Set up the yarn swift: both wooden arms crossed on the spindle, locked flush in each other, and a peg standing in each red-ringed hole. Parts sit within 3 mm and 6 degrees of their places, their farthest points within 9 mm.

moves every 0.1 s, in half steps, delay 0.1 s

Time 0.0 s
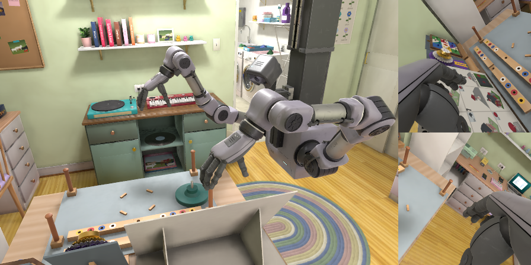C525 R455592513500600500403500475096t515488623i526605624m505606625r484606622l460602603e522609536 L518605398500600500597500525096t515512623i526395624m505394625r484394622l460398603e620571418

hold
R500498500 L500498500
R500492500e500492500 L500492500e500492500
R500482500e500484500 L500484500e500482500
R500474500e500476500 L500474500e500474500
R500468500e500468500 L500468500e500468500
R500460500e500460500 L500460500e500462500
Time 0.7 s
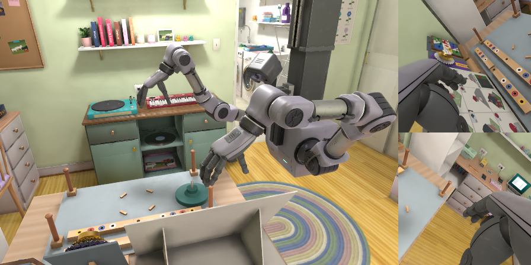C525 R455589513500600500403500475096t515488623i526605624m505606625r484606622l460602603e522605536 L518601398500600500597500525096t515512623i526395624m505394625r484394622l460398603e620568418

R500452500e502452501 L500454500e499456502
R500448500e503446503 L500450500e499454502
R500452500e502450501 L500452500e499456502
R500458500e500458500 L500456500e500458500
R500458500e500458500 L500458500e500458500
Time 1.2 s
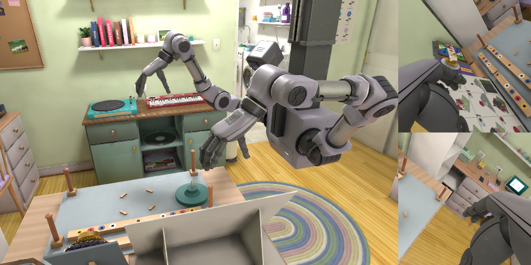C525 R455576513500600500403500475096t515488623i526605624m505606625r484606622l460602603e523592536 L519589398500600500597500525096t515512623i526395624m505394625r484394622l460398603e619557418

R500456500e500456500 L500456500e500458500
R498458500e500456500 L500456500e500458500
R500460500e500460500 L500460500e500458500
R500458500e500458500 L500458500e500458500
R500460500e500460500 L500460500e500460500
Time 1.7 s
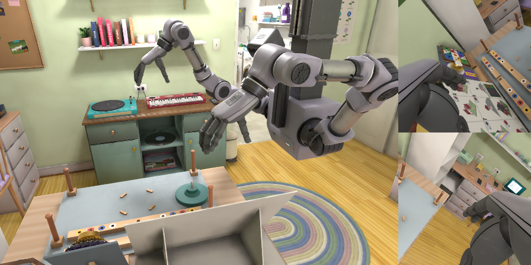C525 R455565514500600500403500475096t515488623i526605624m505606625r484606622l460602603e523581536 L519577398500600500597500525096t515512623i526395624m505394625r484394622l460398603e619545418

R500460500e500460500 L500460500e500460500
R500462500e500462500 L500462500e500460500
R500462500e500462498 L500462500e500460500
R500460500e500462498 L500460500e500458498
R500458500e500458500 L500458500e500458500
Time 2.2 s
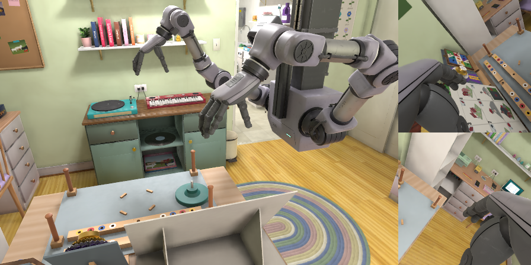C525 R455554514500600500403500475096t515488623i526605624m505606625r484606622l460602603e523570536 L519567398500600500597500525096t515512623i526395624m505394625r484394622l460398603e619535418

R500458500e500458500 L500458500e500458500
R500458500e500458500 L500458500e498458500
R500460500e500460500 L500460500e500458500
R500460500e500460500 L500460500e500460500
R500458500e500456500 L500458500e500458500
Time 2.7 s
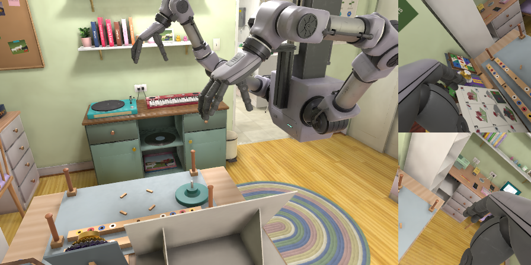C525 R455543514500600500403500475096t515488623i526605624m505606625r484606622l460602603e523559536 L519556398500600500597500525096t515512623i526395624m505394625r484394622l460398603e619523418

R500456500e500456500 L500458500e500458500
R500460500e500460500 L500460500e500458500
R500462500e500462498 L500460500e500460500
R500462500e500462500 L500460500e500460500
R500460500e500460500 L500460500e500460500
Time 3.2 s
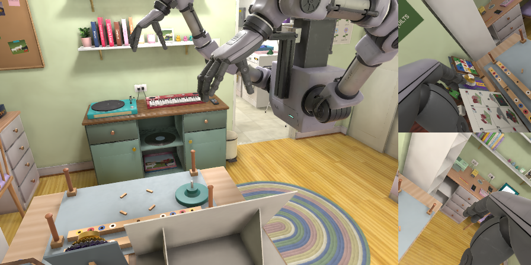C525 R455532514500600500403500475096t515488623i526605624m505606625r484606622l460602603e523548536 L519545398500600500597500525096t515512623i526395624m505394625r484394622l460398603e619512418

R500460500e500460500 L500460500e500460500
R500460500e500460500 L500460500e500460500
R500460500e500460500 L500462500e500460498
R500466500e498468499 L500468500e501462498
R500474500e495478495 L500474500e503464495
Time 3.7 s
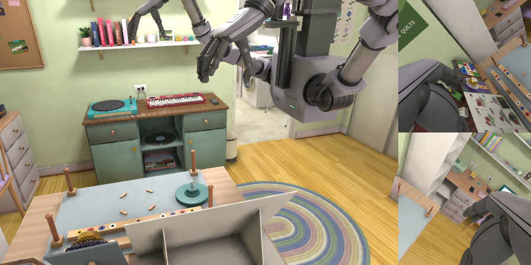C525 R455522513500600500403500475096t515488623i526605624m505606625r484606622l460602603e523538536 L519534398500600500597500525096t515512623i526395624m505394625r484394622l460398603e619502418

R500482500e495486497 L500482500e501474496
L500492500
R500498500
hold
hold
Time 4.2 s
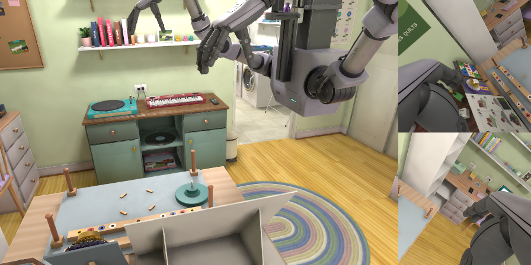C525 R455518513500600500403500475096t515488623i526605624m505606625r484606622l460602603e522534536 L518530398500600500597500525096t515512623i526395624m505394625r484394622l460398603e620497418

hold
hold
B499498503
B499494508
B498489515
B497485520
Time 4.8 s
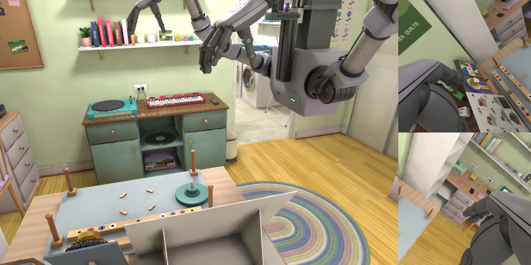C525 R455518513500600500404500474096t515488623i526605624m505606625r484606622l460602603e522534536 L520530398500600500597500526096t515512623i526395624m505394625r484394622l460398603e621497419

B496482525
B495478531
B494474537
B494470542
L500500500 B493467546
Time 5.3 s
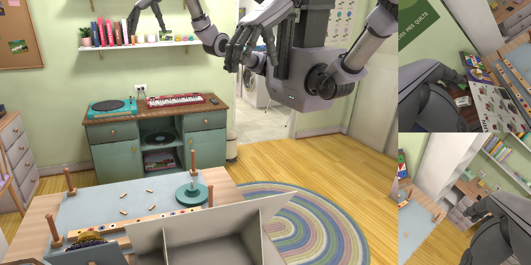C525 R457518507500600500407500463096t515488623i526605624m505606625r484606622l460602603e521534537 L535530400500600500593500537096t515512623i526395624m505394625r484394622l460398603e631497431

B493463551
B492460556
B492456561
B492454564
B492451568
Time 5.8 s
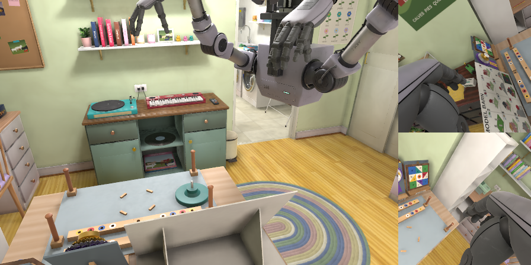C525 R463518495500600500418500443096t515488623i526605624m505606625r484606622l460602603e518534540 L563530409500600500582500557096t515512623i526395624m505394625r484394622l460398603e651497463

B491448571
B490446574
B490445576
B491443579
B491440583
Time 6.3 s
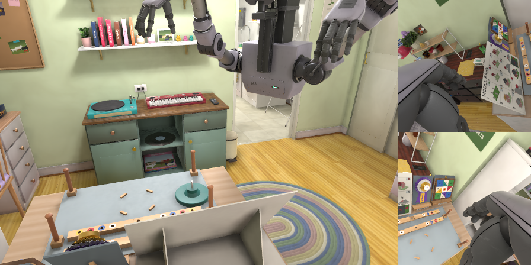C525 R472517484500600500435500424096t515488623i526605624m505606625r484606622l460602603e514534541 L590530426500600500565500576096t515512623i526395624m505394625r484394622l460398603e661497496

B490439585
B490439584
B490438586
B490437587
B490436588
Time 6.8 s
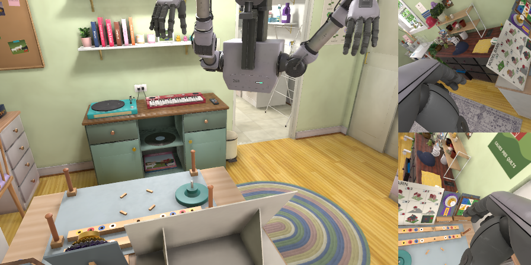C525 R486517475500600500462500408096t515488623i526605624m505606625r484606622l460602603e509534542 L617530456500600500538500592096t515512623i526395624m505394625r484394622l460398603e662497544

B490436588
B490438586
B490438586
B490440583
B490441582
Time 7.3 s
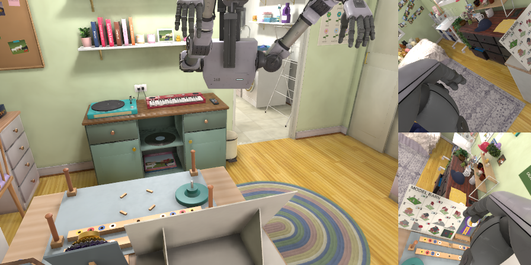C525 R503518470500600500494500400096t515488623i526605624m505606625r484606622l460602603e503534541 L633530494500600500507500600096t515512623i526395624m505394625r484394622l460398603e648497592

B491443580
B491443579
B491445577
B490447572
B491450569
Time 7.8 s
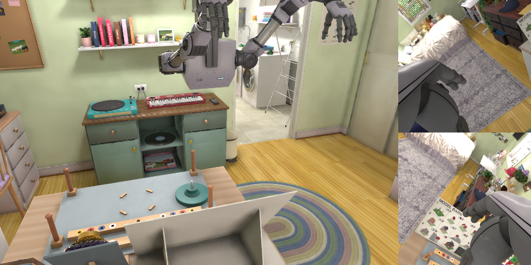C525 R520518470500600500523500403096t515488623i526605624m505606625r484606622l460602603e499534538 L637530531500600500477500597096t515512623i526395624m505394625r484394622l460398603e622497630

B492453566
B492456561
B492459557
B493463552
B493466547
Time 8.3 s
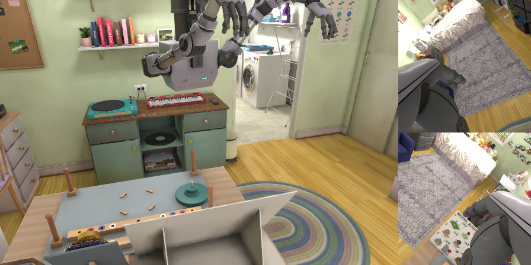C525 R532518474500600500545500411096t515488623i526605624m505606625r484606622l460602603e496534535 L632530561500600500455500589096t515512623i526395624m505394625r484394622l460398603e594497654

B494470542
B494473538
B495476533
B496481527
B497485521
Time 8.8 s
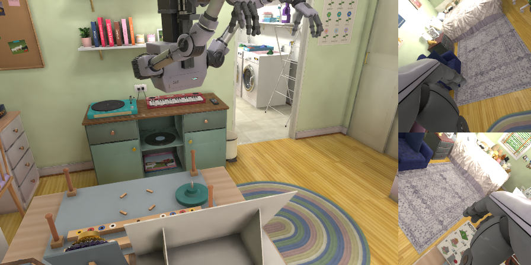C525 R540517478500600500558500419096t515488623i526605624m505606625r484606622l460602603e495534533 L625530579500600500442500581096t515512623i526395624m505394625r484394622l460398603e570497666

B497489516
B498492511
hold
hold
hold
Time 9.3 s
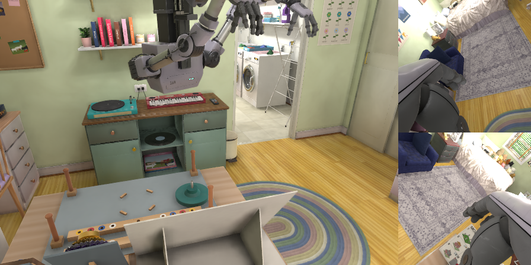C525 R541517479500600500561500421096t515488623i526605624m505606625r484606622l460602603e494534532 L623530583500600500439500579096t515512623i526395624m505394625r484394622l460398603e565497668

hold
hold
R497506495t500502501i500498501m500497500r500497500l500498501
R493514487t500506501i499494501m500494500r501494500l501496502
R485534471500502500500t500509501i499491501m500491500r501491500l501494503
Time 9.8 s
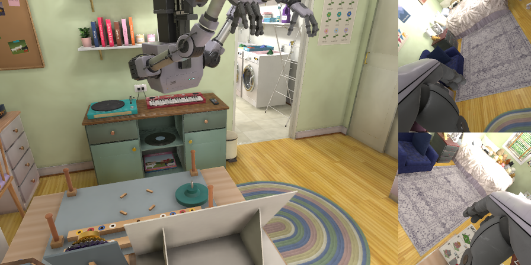C525 R541518478500600500561500421096t515489623i526604625m505605625r484604622l461601604e494535532 L623530583500600500439500580096t515512623i526395624m505394625r484394622l460398603e565497668

R474552455500506500500t500510501i499490500m500490500r501490500l501494503
R467568442500506500500t500510500i499490500m500489500r501490500l501494503
R464576437500506500500t500511500i499490500m500489500r501490500l502493503
R461578433500506500500t500511500i499490500m500489500r501489500l502492502
R460580431500506502500t500511500i499490500m500489500r501489500l502491501
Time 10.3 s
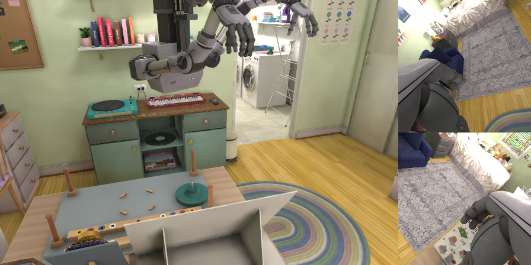C525 R533534465500600500557500418068t515505624i524588626m505588625r485589622l463591608e493549524 L623530583500600500439500580096t515512623i526395624m505394625r484394622l460398603e565497668

R462580431500506502500t500506500i499494500m500493500r501493500l502492500
R463576435500506500500t500508500m500498500r500495500l501493500
R458578438500506500500t500499500m500499500r500499500l500499500
R455578443500506500500t500501500i500496500m500496500r500497500l501497500
R448582447500506500500t500501500i500498500m500499500l501497500
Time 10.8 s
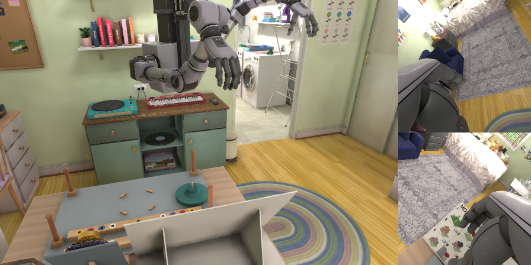C525 R522555448500600500552500415051t515514625i523580626m505580625r486579622l465581609e487566515 L623530583500600500439500580096t515512623i526395624m505394625r484394622l460398603e565497668

R441580455500506500500t501514498i499493499m500497499
R439578460500506500500t500501500i500499500m500499500
R438580464500506500500t500501500i500498500
R436582464500506500500t499495500i500502500
R436580464500506500500
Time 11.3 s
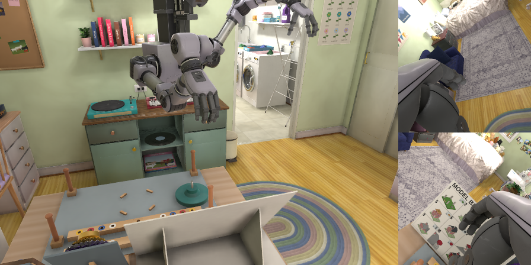C525 R506577436500600501548500412043t515519624i523575625m505577625r487577622l466577609e475585509 L623530583500600500439500580096t515512623i526395624m505394625r484394622l460398603e565497668

R436578464500508500500t500499500i500501500
R434582465500508500500
R436578464500506500500
R438580464500506500500
R436580464498506500500
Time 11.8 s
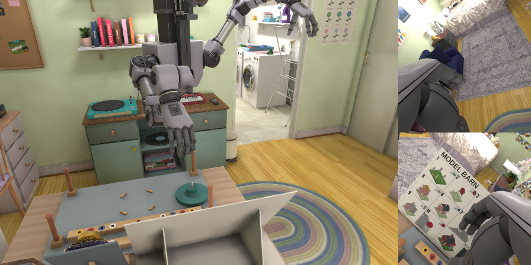C525 R487601425500600501541501409044t515517624i523576625m505577625r487577622l466577609e455603506 L623530583500600500439500580096t515512623i526395624m505394625r484394622l460398603e565497668

R436580464498506500500
R433580463500506500500
R433580463500506500500
R434582465500506500500
R436580464500508500500
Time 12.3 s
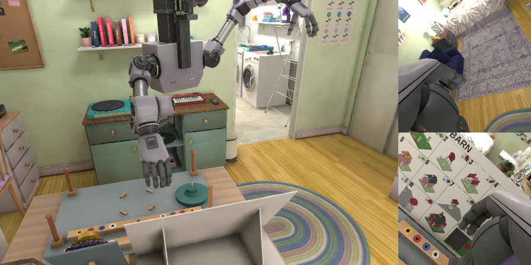C525 R471620417500600501537500407044t515517624i523576625m505577625r487577622l466577609e442610506 L623530583500600500439500580096t515512623i526395624m505394625r484394622l460398603e565497668

R436580464498508500500
R436578464498506500500
R436580466500506500500
R438578466500506500500
R440574467498506500500
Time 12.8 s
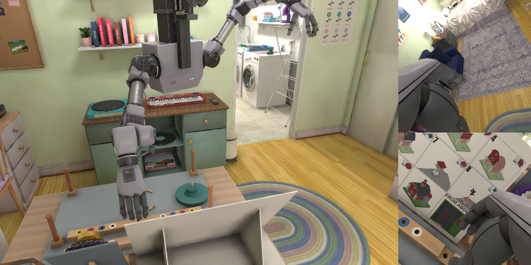C525 R453642407500600501531501405044t515517624i523576625m505577625r487577622l466577609e430613507 L623530583500600500439500580096t515512623i526395624m505394625r484394622l460398603e565497668

R450562471498504500500
R466542480498504500500
R483522490
R495508497
hold
